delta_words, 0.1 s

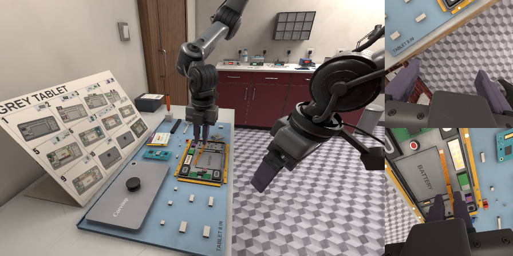R 26 322 526, -1 100 4, -94 -3 34, 18. L 167 257 285, -16 96 23, 82 0 58, 94. Base. Camera 395, -1 47 88, 100 1 0

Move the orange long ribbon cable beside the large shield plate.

R down 19 away 2 tipaway 0 L right 0 B500500500
